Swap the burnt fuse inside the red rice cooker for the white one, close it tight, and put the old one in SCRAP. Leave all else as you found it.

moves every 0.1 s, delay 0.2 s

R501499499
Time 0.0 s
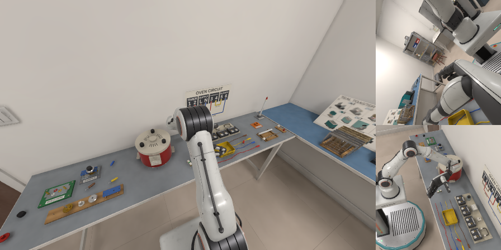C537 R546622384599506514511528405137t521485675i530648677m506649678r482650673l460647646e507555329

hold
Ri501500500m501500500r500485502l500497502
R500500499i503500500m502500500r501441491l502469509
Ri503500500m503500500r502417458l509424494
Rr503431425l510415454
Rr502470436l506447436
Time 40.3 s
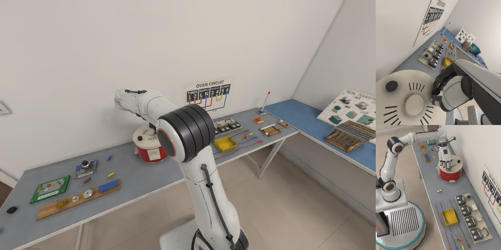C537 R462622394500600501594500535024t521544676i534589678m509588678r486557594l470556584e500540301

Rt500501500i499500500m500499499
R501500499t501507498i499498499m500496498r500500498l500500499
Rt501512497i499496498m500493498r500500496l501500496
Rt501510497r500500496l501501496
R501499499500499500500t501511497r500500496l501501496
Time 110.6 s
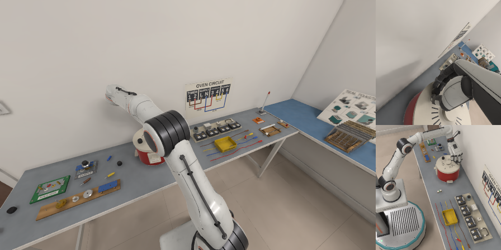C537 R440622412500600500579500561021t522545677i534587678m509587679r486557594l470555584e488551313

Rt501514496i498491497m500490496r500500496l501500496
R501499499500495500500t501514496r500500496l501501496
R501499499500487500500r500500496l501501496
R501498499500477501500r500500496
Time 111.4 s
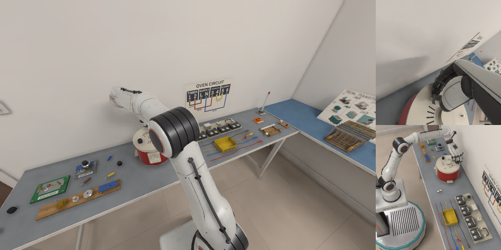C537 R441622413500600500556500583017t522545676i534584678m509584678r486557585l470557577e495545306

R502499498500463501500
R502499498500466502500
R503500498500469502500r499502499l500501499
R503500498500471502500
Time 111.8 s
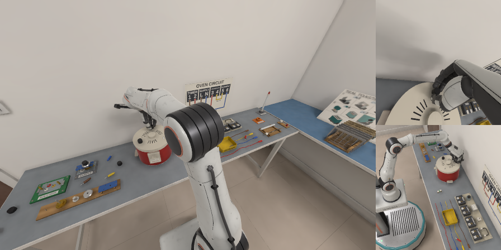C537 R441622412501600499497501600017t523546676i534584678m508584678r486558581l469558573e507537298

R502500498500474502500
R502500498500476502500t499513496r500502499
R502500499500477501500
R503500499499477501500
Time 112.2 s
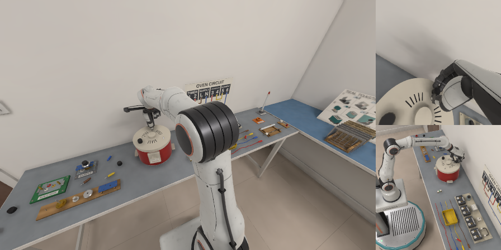C537 R441622412501600500461500592017t523546676i534585678m508584678r485560580l469559572e511537298

R503500499499476501500
R502500499499475501500
R502500499499472501500
R502499499499470502500
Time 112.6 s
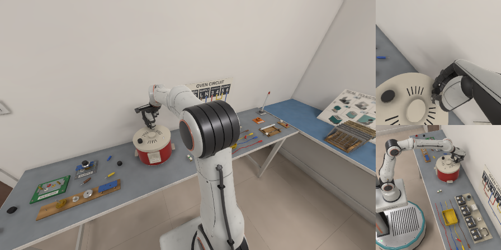C537 R441622412501600500428500570017t522546676i534585678m508584678r486561580l469559572e512538303

R502499500499467502500
R502500500499465501500
R502499500499463501500
R502499500499463501500
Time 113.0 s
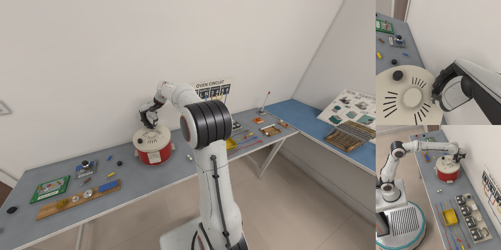C537 R441622413500600501405500530017t522546676i534585678m508584678r486561580l469559572e511543314

R502499501498463500500
R502499501498468500500t498513496
R502499501499475500500m500493497
R502499500499484500500t499506499i499496499m500497499
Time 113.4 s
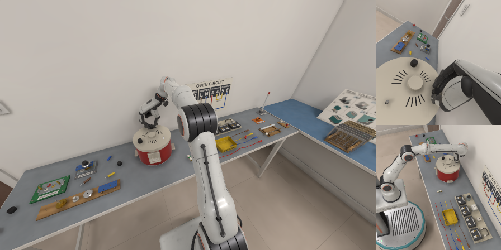C537 R441622413500600501402500483017t522546676i534585678m508584678r486561580l469559572e507552326

Rt501500500i500501500m500501500
R502499501499500499500t500499500
R501499500499502500500t500498500i500501500m500501500
R501500499500507500500t500498500i500501500m500501500
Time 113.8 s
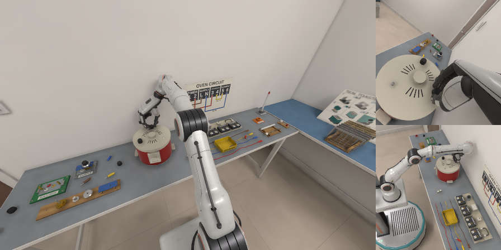C537 R441622413499600500409500458019t522545676i534586678m508585678r486561580l469559572e504561334

R502500499500514500500t500497500i500503500m500503500
R502498499500522500500t500496500i500507499m500508499r500500504l500499502
R501498499501531500500r500499506l501497508
R500498498501536500500t499498501i500503500m500504500r500495507l501498505
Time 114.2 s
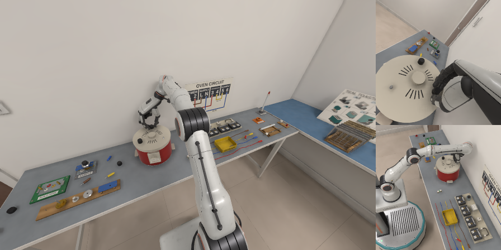C537 R441622413500600499404500472025t522542676i534589678m508589679r486561580l469559572e507555329

R500498497501537500500r500497507l501498508
R501499498502537500500r500501505l501499506
R501498498502535500500r500501505
R500498498502532500500r500500503
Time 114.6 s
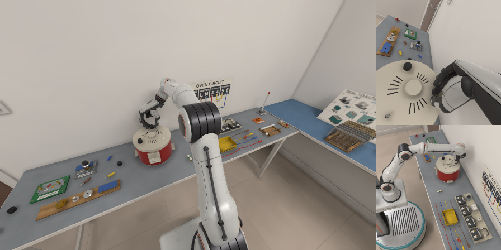C537 R441622413500600498402501518033t521539677i534593678m508594678r486557588l469556579e510546317

R500499499502530499500
R500499499502528499500r500499502
R500498498502525499500m501499500r500499501l500500501
R500498498501523499500
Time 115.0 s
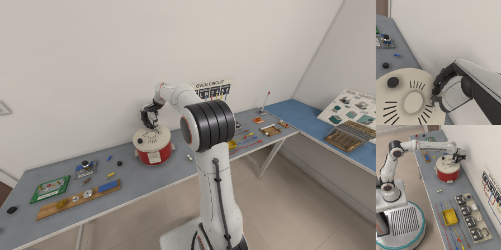C537 R441622413500600499425501566033t521539677i534593678m508594678r486558593l470556584e512538302

R500498499501522499500
R501499499501523499500
R500498498501524499500
R500499499501525499500
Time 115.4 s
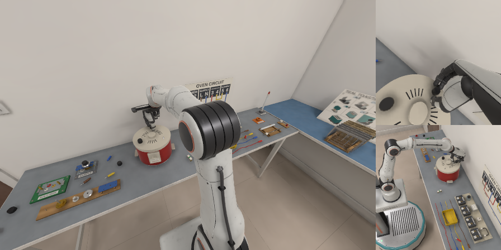C537 R441622412500600499449501586033t521539677i534593678m509593678r486557594l469556585e511537299

R500499499501527499500
R500499499501530499500
R500498499501534498500
R500498500501536498500
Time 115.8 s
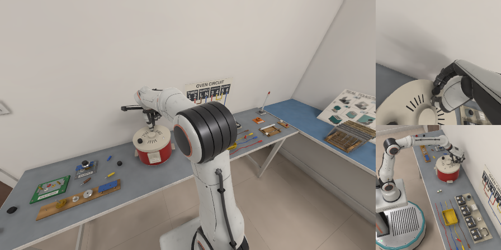C537 R441622412499600499490501599033t521539677i534593678m509593678r486557594l469556585e507537298

R499498500501536498500
R499499500500537499500
R500499499500537499500
R500500499500533498500t500506500i500495500m500494500
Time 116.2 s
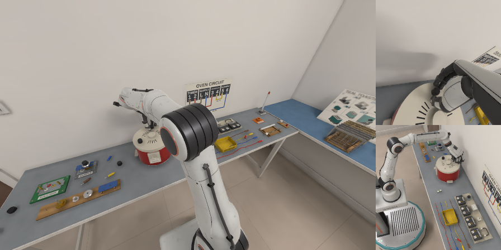C537 R441622412499600500536500593033t521539677i534593678m509593678r486557594l469556585e501541302

R500500499500526499500
R500500499499516499500t500506500i500495500m500494500
R501499499499507499500t500506500i500495500m500494500
Rt500501499i500495500m499499499
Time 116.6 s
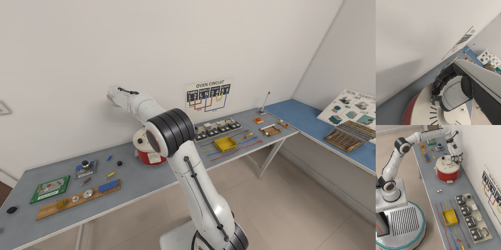C537 R441622412499600501575500566024t521544677i534589678m509588678r486557594l469556585e490549311

R501499500i500498500
Rt501508498i499498499m499495498r500500499l501500499
R501499499500501500500t501514497i499496498m500493498r500500496l501501496
Rt501514497m500493498
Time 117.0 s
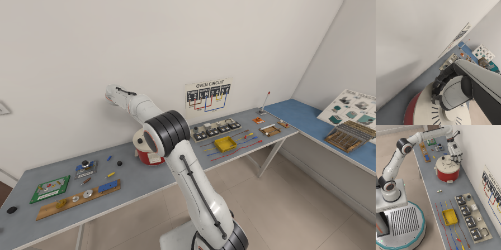C537 R440622412500600500579500561021t521544677i534586678m509587678r486557594l469556585e488551313

Ri499495499r500500496l501501496
Rr500500496l501501497
R502499500500495500500r500500496l501501497
R502499500500488500500i499495498m500493497r500501496l500501497
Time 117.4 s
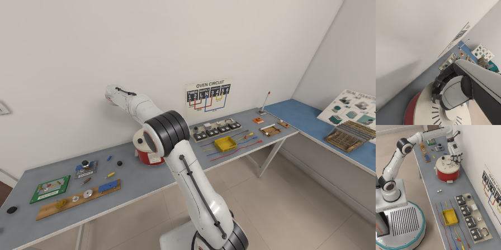C537 R440622412500600500579500561018t521547677i534586678m509586678r486557589l470557580e488552313

R502498500500479501500r500501496l500500497
R502498499500470501500t501513496i499495498r500501496l500501497
R502498499500464501500t501515495i499494498m500493497r499501496l500501497
R502499499500463501500t500517495m500492497l500501497
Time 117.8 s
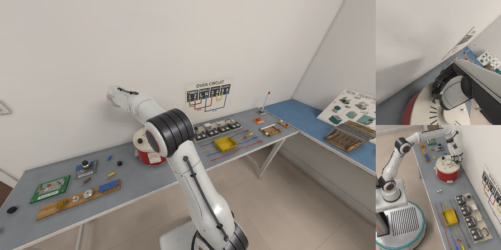C537 R441622412500600500568500573018t521546677i534585678m509586678r486558584l470558577e492548309

R502499499501462501500t500517495i499493498r499502498l500501498
R502499499501463502500
R502499499500465502500t499517495r500502499
R502499499500467502500
